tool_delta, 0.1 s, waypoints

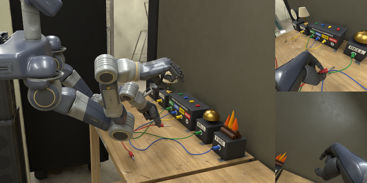R 130 287 902, 71 69 15, 68 -72 14, 14, tips 15 26 124, 15 68 125, 7 43 74, -10 40 66, -22 39 59. L 111 593 1246, 48 85 -20, -22 -10 -97, 2, tips 15 -36 125, 15 -61 126, 7 -44 65, -10 -42 57, -22 -41 52. Base. Camera 676, 1 33 94, 100 -2 0

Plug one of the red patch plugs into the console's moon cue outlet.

R499500500t500499500i500500500m500500499r500500499l501501500 L503488501503501491498t501491497i501509498r500501500l501501501 B500500500
